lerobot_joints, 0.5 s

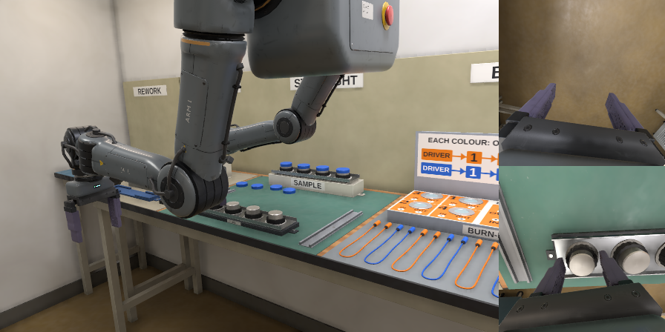R joints 27 4 5 56 -5 -84 -94, 577 -304 46, 0 0 -100, -100 -5 0, 64. L joints 12 -3 -2 91 -11 -104 13, 500 199 132, 0 0 -100, 0 100 0, 94. Torso joints 569. Base. Camera -315 687 450, 58 -79 -21, -81 -58 -6
{"right_j1.pos": 27.4, "right_j2.pos": 3.5, "right_j3.pos": 5.3, "right_j4.pos": 56.4, "right_j5.pos": -5.1, "right_j6.pos": -84.2, "right_j7.pos": -94.2, "right_grip.pos": 69, "left_j1.pos": 12.5, "left_j2.pos": -3.1, "left_j3.pos": -1.7, "left_j4.pos": 91.0, "left_j5.pos": -11.3, "left_j6.pos": -103.8, "left_j7.pos": 13.3, "left_grip.pos": 100, "t1.pos": 569.0, "forward.pos": 0.0, "left.pos": 0.0, "turn_left.pos": 0.0}

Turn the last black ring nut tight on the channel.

{"right_j1.pos": 30.0, "right_j2.pos": 8.4, "right_j3.pos": 3.6, "right_j4.pos": 52.0, "right_j5.pos": -35.7, "right_j6.pos": -80.7, "right_j7.pos": -130.6, "right_grip.pos": 69, "left_j1.pos": 12.5, "left_j2.pos": -3.1, "left_j3.pos": -1.7, "left_j4.pos": 91.0, "left_j5.pos": -11.2, "left_j6.pos": -103.9, "left_j7.pos": 13.3, "left_grip.pos": 100, "t1.pos": 568.7, "forward.pos": 0.0, "left.pos": 0.0, "turn_left.pos": 0.0}
